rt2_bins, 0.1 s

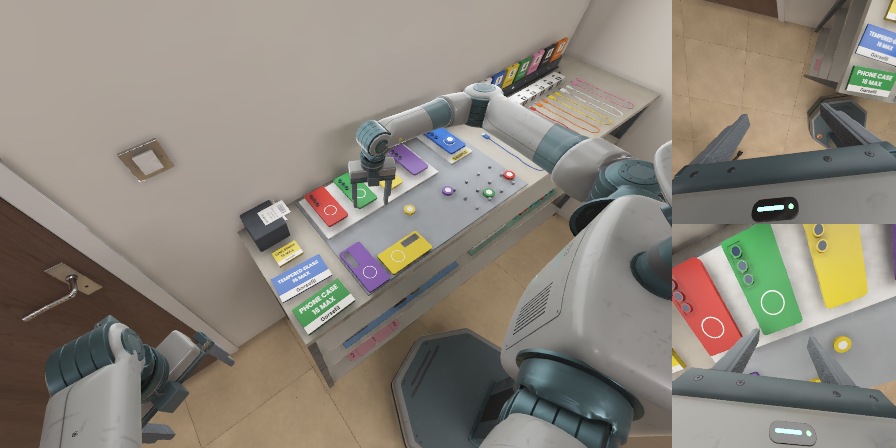R 596 -181 67, 0 0 -100, -76 -65 0, 87. L 541 482 252, 0 0 -100, 0 -100 0, 128. Base. Camera 270 375 866, 38 -43 -82, -81 -59 -6

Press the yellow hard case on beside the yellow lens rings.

0 119 132 128 130 128 115 82 128 128 128 128 128 128 0 128 128 128
